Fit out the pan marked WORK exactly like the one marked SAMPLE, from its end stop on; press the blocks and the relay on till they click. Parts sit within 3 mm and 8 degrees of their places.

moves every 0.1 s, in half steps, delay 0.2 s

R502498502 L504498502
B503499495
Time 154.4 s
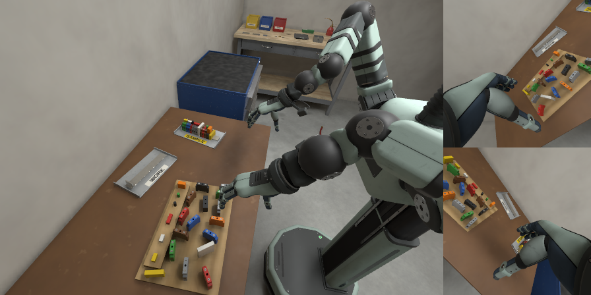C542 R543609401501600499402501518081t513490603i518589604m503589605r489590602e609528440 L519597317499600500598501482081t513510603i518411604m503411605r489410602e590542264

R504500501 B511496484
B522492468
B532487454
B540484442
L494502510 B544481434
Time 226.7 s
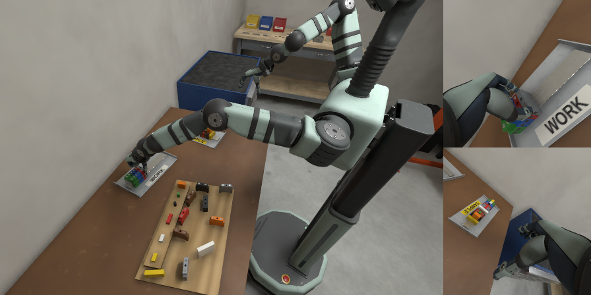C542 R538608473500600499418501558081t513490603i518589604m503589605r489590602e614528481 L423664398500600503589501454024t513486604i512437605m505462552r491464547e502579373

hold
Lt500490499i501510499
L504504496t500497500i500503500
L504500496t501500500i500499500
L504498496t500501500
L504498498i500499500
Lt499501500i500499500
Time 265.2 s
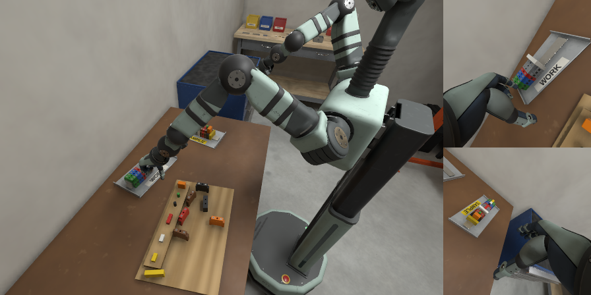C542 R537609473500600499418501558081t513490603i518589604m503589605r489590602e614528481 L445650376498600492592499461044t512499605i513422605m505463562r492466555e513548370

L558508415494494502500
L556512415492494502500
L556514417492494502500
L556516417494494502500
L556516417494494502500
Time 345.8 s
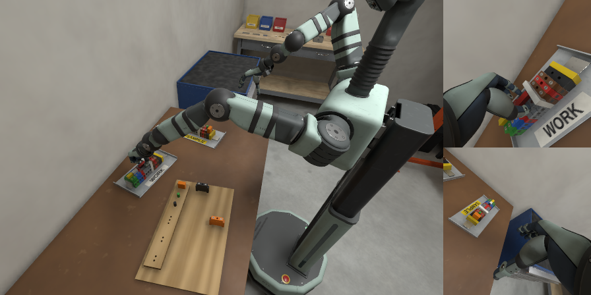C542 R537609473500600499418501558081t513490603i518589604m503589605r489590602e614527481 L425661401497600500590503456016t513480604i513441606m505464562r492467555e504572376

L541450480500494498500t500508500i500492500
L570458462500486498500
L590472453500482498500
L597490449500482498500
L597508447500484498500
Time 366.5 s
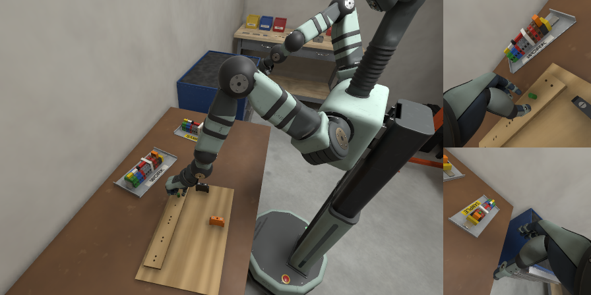C542 R537609473500600499418501558081t513490603i518589604m503589605r489590602e614528481 L467661366500600500599500484015t513480605i513441606m506463562r492467556e513547363

L499506512t500496499i500504499
L495516522t500492498i500508498m500500499r500500498
L497524518t500498499i500502499m500500501r500499500
L500524508t500496499i500504499m499500500r500500499
L502514500t501496499i501504499m500500497r500500498
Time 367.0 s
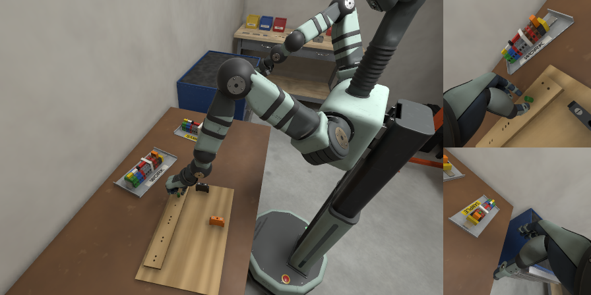C542 R537609473500600499418501558081t513490603i518589604m503589605r489590602e614528481 L467664369501600500599499484008t513475604i513446605m506463561r492466555e512549365

Lm500500497
L502498500m500500497r500500498
Lt499505502i499496502m500500502r500500502
Lt499506502i498495502m500500502
hold
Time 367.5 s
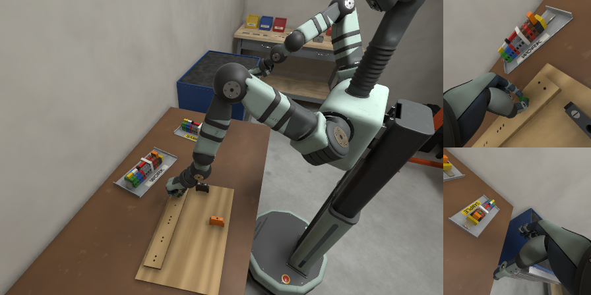C542 R537609473500600499418501558081t513490603i518589604m503589605r489590602e614528481 L467667369501600500599499484003t513472603i514449604m505463559r492466553e510552366

Lt500498500i500502500m500500502
Lt500493500i501506500
Li501506500
Lt500495500i501506500
Lt500496500i500505500
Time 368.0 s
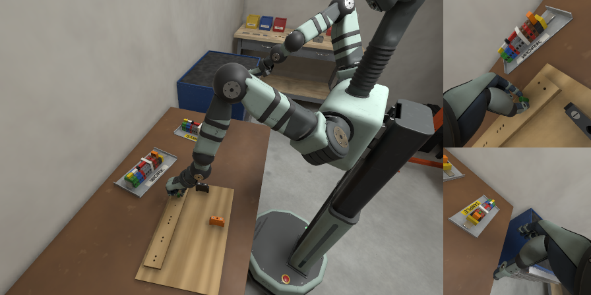C542 R537609473500600499418501558081t513490603i518589604m503589605r489590602e614528481 L466667369501600500599499484006t513474605i513447606m505464562r492466555e510552366

Lt501495498i501505498
Lt501492497i501508497m500500497r500500498
hold
Lt500491497i501509497r500500497
Lm500500497
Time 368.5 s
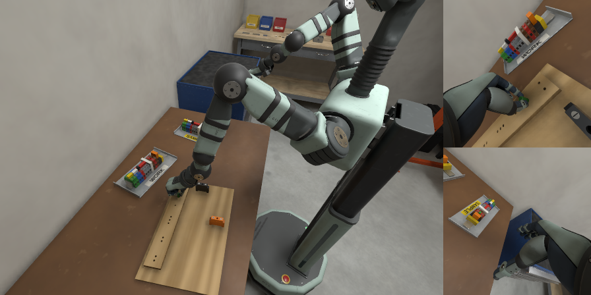C542 R537609473500600499418501558081t513490603i518589604m503589605r489590602e614528481 L467667369501600500599499484001t513471605i513451606m505464562r492466555e510552366

L504488500t501491498r500500498
L502468502
L491456516500504502500m500500497r500500498
L472454542500508502500
L453460565500512502500
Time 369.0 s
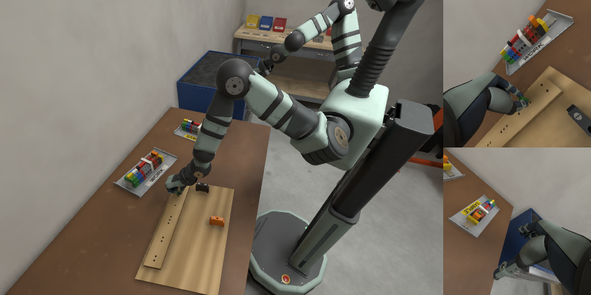C542 R537609473500600499418501558081t513490603i518589604m503589605r489590602e614528481 L466663369500600500599500483000t512470605i513451606m506463557r492466551e511549366

L444468575500514502500m500499499r500499499
L442476579500514502500
L442482579500516502500
L442488579500516502500r500499499
L440494581502516502500
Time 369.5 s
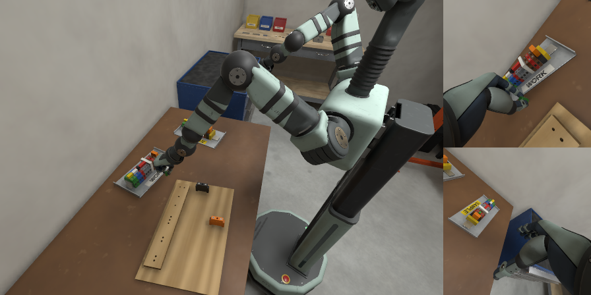C542 R537609473500600499418501558081t513490603i518589604m503589605r489590602e614528481 L452654388499600500596501472001t512470605i513451606m506462555r492465549e514547372

L442500579502514502500
L444504577500514502500
L452506569500514502500
L463504552502510502500
L480502531502506502500
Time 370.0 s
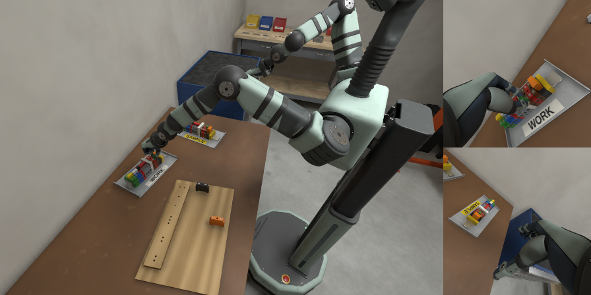C542 R537609473500600499418501558081t513490603i518589604m503589605r489590602e614528481 L436654409498600501591502458001t512470605i513451606m506462555r492464548e510559380

L495498510
hold
L502496500500500502500
L502498500
L502500500500500500500
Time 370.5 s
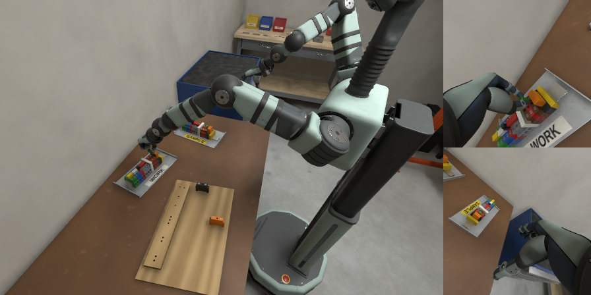C542 R537609473500600499418501558081t513490603i518589604m503589605r489590602e614528481 L431655415497600502589503455001t512470605i513451606m506462555r492464548e508566382

L502500500500500498500
L502498498500500496500
hold
L504498500500500496500
hold
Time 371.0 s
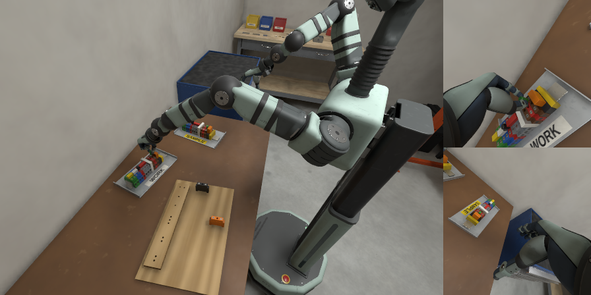C542 R537609473500600499418501558081t513490603i518589604m503589605r489590602e614528481 L431655414499600501589502455001t512470605i513451606m506462555r492464548e508566382

L502498500502500496500
hold
L502498500500500496500
hold
L504500498500500496500
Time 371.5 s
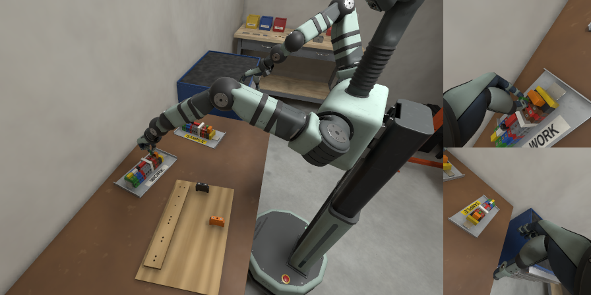C542 R537609473500600499418501558081t513490603i518589604m503589605r489590602e614528481 L431655415502600502589499455001t512470605i513451606m506462555r492464548e507567381

hold
L502498498500500496500
L502498500
L502500500500500496500
hold
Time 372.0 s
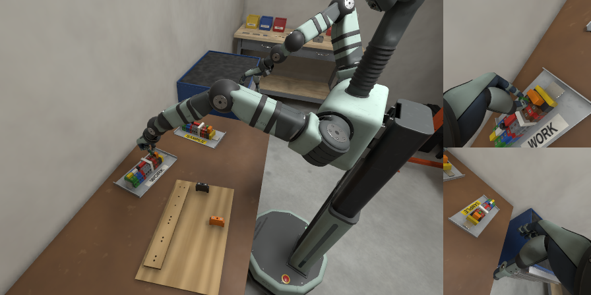C542 R537609473500600499418501558081t513490603i518589604m503589605r489590602e614528481 L431655414506600502589495455001t512470605i513451606m506462555r492464548e507568380

L504498500500500498500
L504498500500500496500
L504498500502500496500
L502498500502500496500
hold
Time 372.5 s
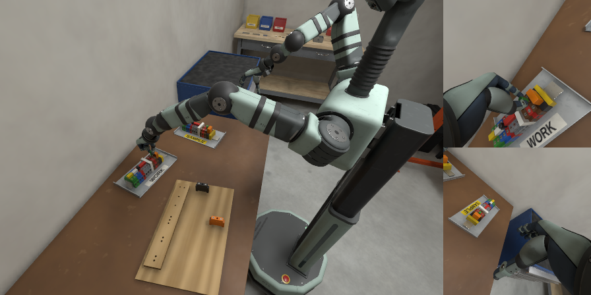C542 R537609473500600499418501558081t513490603i518589604m503589605r489590602e614528481 L431655414510600502589492455001t512470605i513451606m506462555r492464548e506569380

L504500500500500498500
L504502500500500498500
L504504500
L502504500
L502504500
